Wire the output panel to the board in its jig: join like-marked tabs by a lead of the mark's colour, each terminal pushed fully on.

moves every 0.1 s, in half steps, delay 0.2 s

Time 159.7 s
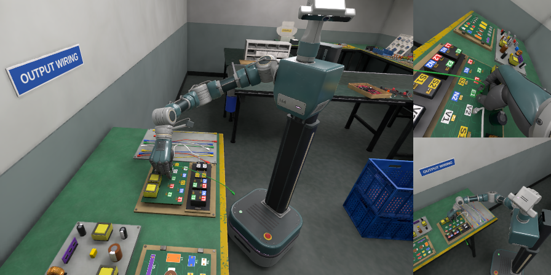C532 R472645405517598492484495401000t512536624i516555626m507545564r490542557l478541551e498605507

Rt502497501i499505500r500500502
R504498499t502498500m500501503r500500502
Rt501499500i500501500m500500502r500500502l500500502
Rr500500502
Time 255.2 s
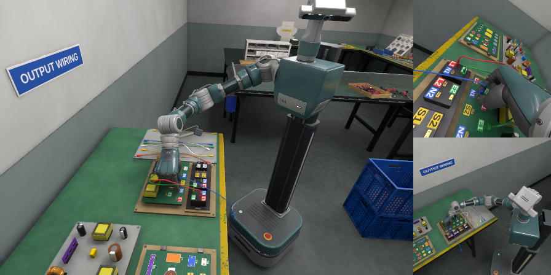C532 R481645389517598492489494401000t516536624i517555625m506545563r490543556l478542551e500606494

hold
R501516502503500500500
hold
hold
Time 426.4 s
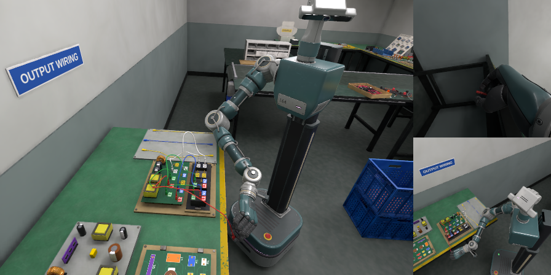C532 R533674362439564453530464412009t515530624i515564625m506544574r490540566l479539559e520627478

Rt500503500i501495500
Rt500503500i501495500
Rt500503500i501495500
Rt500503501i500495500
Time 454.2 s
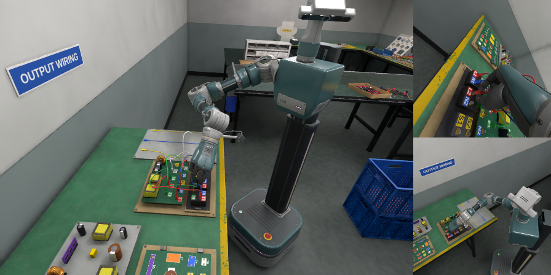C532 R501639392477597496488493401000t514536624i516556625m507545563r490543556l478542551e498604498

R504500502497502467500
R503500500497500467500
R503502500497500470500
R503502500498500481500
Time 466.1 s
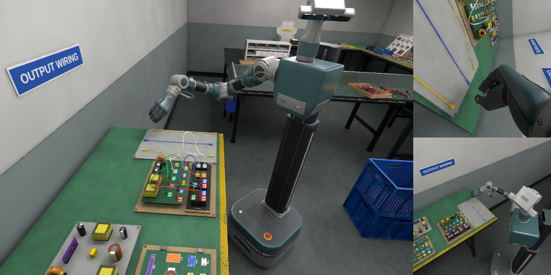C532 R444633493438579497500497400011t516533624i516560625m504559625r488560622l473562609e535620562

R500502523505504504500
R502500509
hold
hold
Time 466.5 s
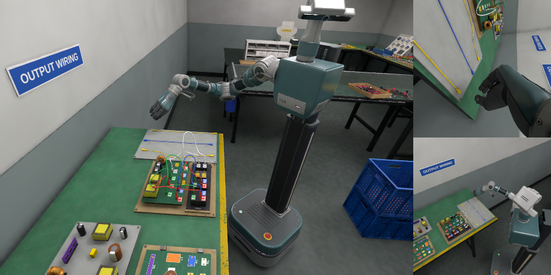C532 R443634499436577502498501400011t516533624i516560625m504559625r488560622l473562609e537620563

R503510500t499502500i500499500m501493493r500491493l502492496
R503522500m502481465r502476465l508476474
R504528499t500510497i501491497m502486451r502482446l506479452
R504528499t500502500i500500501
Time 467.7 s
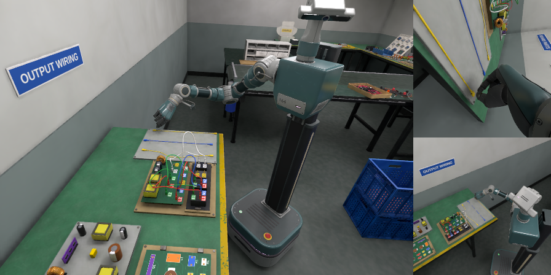C532 R443646499436577502498501400000t515541624i517554625m506543572r490540564l479539558e541625562

hold
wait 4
R503510500
R504520499
R500524500
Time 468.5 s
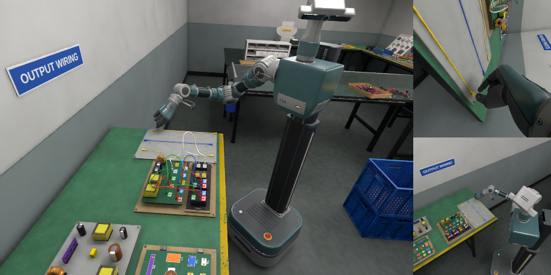C532 R443646499436577502498501400000t515538624i516556625m506544574r490540566l479539559e541625562

R493516501
R483508501
R476502501
R473498501
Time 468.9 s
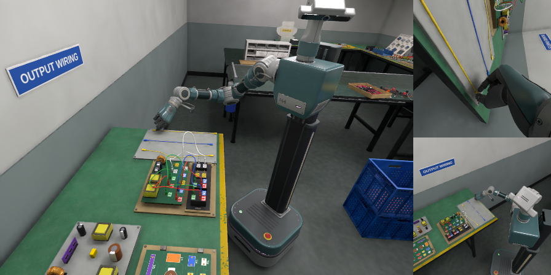C532 R442651499436577502498500400000t515538624i516556625m506544574r490540566l479539559e541626561

R472498499
R473498501
R473498501
R473498501500502500500
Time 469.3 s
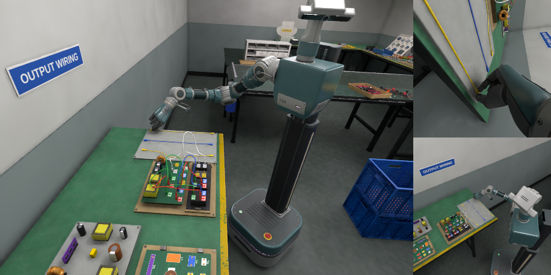C532 R436651499436577502498501400000t515538624i516556625m506544574r490540566l479539559e536624558

R474498500
R487498500
R497498500
hold
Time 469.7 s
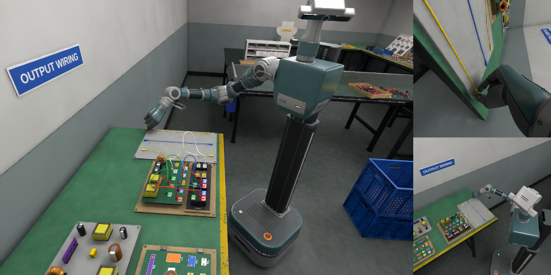C532 R430651499436577503497501400000t515538624i516556625m506544574r490540566l479539559e532623556

hold
Rt501498500i500502500
Rt500493500i499508500
Rt500493500
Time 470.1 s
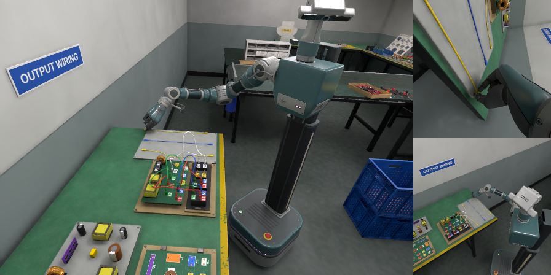C532 R430651499436577502497501400000t515538624i516556625m506544574r490540566l479539559e532623556

hold
hold
R503498500
hold
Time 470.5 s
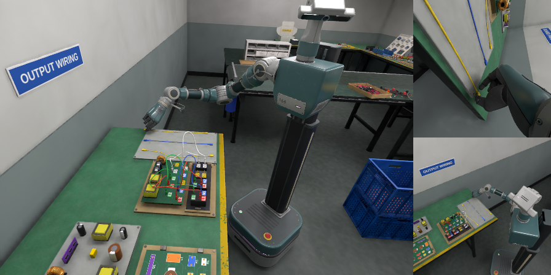C532 R430651499436577502497501400008t515531624i515563625m506544574r490540566l479539559e532623556

Rt500499500
hold
hold
R496506498494508502500
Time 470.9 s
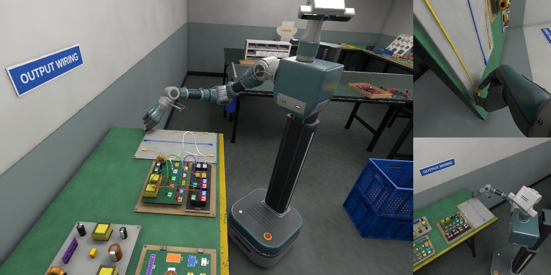C532 R430651499436577502497501400008t515530624i515563625m506544574r490540566l479539559e532623556

R490512497490516503500
R493510498493512501500
R498504501497506500500
Rt501500500
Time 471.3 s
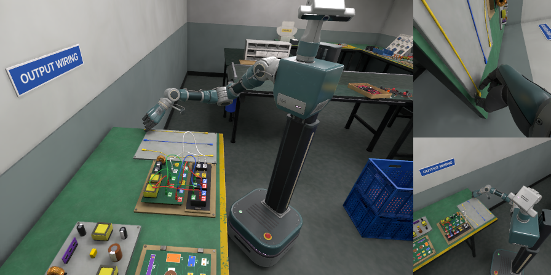C532 R428653499436576503490496401009t514530624i515563625m506544574r490540566l479539559e533626554

R503500500
Rt501502500i500498500
R504498499t501504500i500496500
R506496501
Rt501504500i500496500
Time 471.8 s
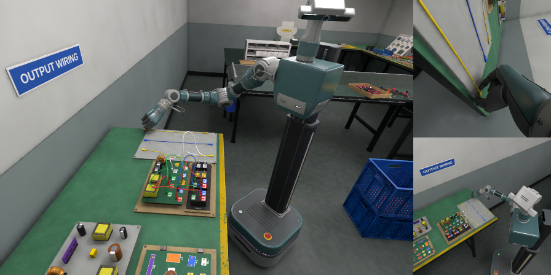C532 R428653499436577504489495401007t514531624i515563625m506544574r490540566l479539559e533626554

Rt501504500i500496500
Rt501504500i500496500
R503498498t501505500i500495500
Rt501503499i500498499
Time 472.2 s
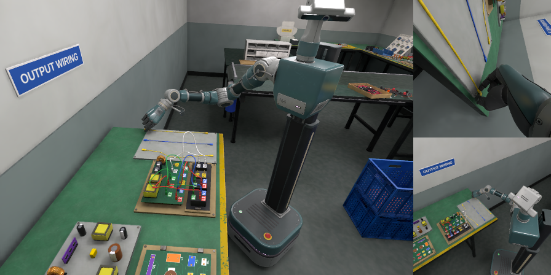C532 R428653499436577504489495401002t514534624i516558625m506544574r490540566l479539559e533626555

Rt502507498i501494498m500500498r500501498l500500499
Ri501494497m500500497r500500497l501500497
Rt502505499i501497499m500500497r500500497
R503496500t502505498i501496498m500500497r500500497l501500497
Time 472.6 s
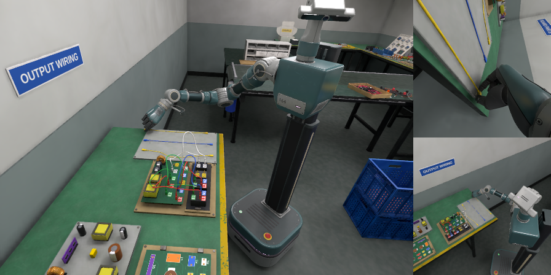C532 R428653499436577504489496401000t514535624i516557625m506544573r490540565l478539559e533626554

R503490500503496500500t502506498m500500497r500500497
R506480498507492499500t502507498i501494498m500500497r500500497l500501498
R514456492506488495500m500500497r500501498l500501498
R526434485505488491500m500500497r500501498e477470513
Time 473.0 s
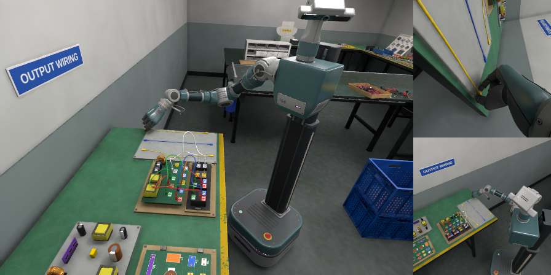C532 R428652499436577504491497400000t515535624i516557625m506544569r490540561l479539555e532624555

R538416478505490484500e473462514
R548406473503492480500
R551400471501492479500t501508498i501493498m500500499r499501499l500501499
R552404470500494477500t501509497i501491497m500501498r500501498l500501498
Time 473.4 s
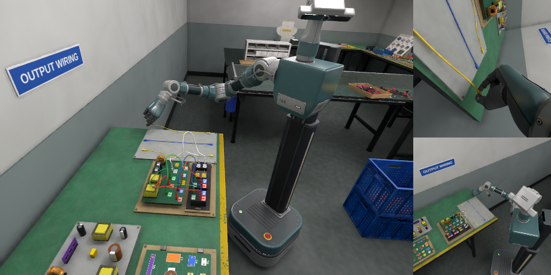C532 R434638496443582502498501400000t515535624i517557625m506544566r490541559l479540554e527617558

R551404468500494477500t501510497i501490497
R550402469501494479500t501512496i502488496m500501498r500501498
R550402469501492479500t501513496i502487495
R550404469500492477500t501514496i502486495r499501499
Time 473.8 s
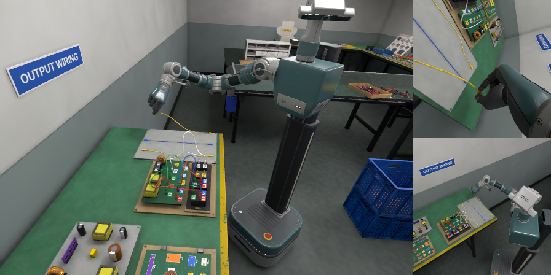C532 R445617489456590500503502400000t515536624i516557625m506545564r490542557l478541552e518605559

R552404470500494477500m500500499l500501499
R552404470501494479500t503514495i502487495r500501499
R551404468501494479500t503512496i502489496
R553406464501494479500t503513495i502487495
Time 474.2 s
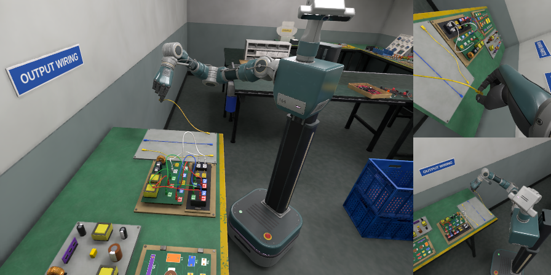C532 R456597483471596499508502400000t513536624i516556625m506545563r490542556l478542551e509593556

R559412459501496482500t502508497i501491497e460472448
R567420456499498486500t501505498i500494498e468466459
R576432451499500488500m500499501r500500501l501499501e478460474
R582444446499504493500i501495498m500499502e480464475
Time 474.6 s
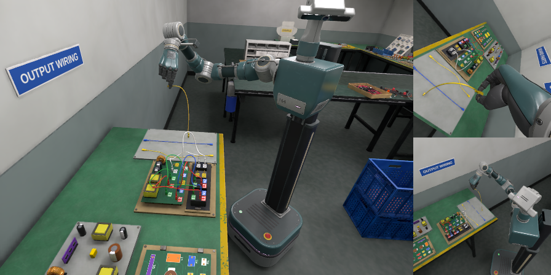C532 R468579475485599500512502401000t514535624i516556625m506545563r490543556l478542551e501585545

R587458443499506496500t501508498i501494498e483470475
R591468437499508498500t501507498i501495498l500500501e483474468
R592476436498510501500t501508498i501493498e481480459
R594480435500510503500t501506499i501494498e478482442
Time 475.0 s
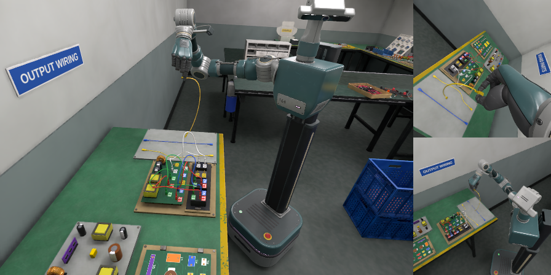C532 R486568463490599500509501400000t514535624i516556625m506544564r490543557l479541552e496578539

R591482432500510503500e479472443
R586484428498510501500i501493498e482460441
R580488423498508501500t501509497i501492497e482466425
R574490415498506501500t501507498i501494498
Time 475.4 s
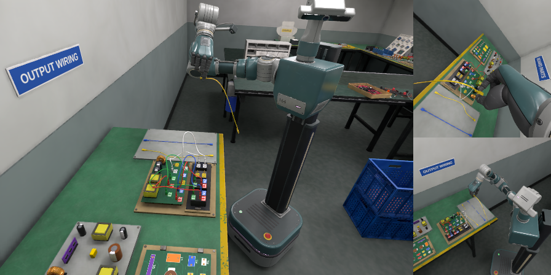C532 R505564449487599501501501400000t514535624i516556625m506544565r490543557l478541552e492571525

R563494405499506498500
R553498401r500499501
R542502397498502497500t501506498
R533508396498502497500t501508498i501492498
